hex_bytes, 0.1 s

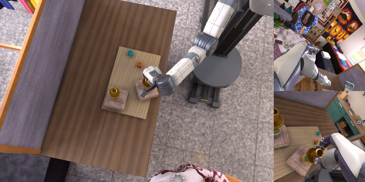R 78 1213 390, 0 100 0, -48 0 88, 20, tips 14 29 124, 24 65 125, 6 63 125, -10 44 55, -22 42 50. L 621 857 242, -98 20 -6, -6 2 100, 96, tips 15 12 123, 21 -106 124, 4 -106 125, -13 -107 122, -28 -104 102. Camera 1409, 2 96 26, 100 -2 0

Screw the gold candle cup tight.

8008008007FD7FB7C9F2E7FA7D780E80E82480780180C801800800800800800800800800800800800800000800800800800800800800800800800800800800800800
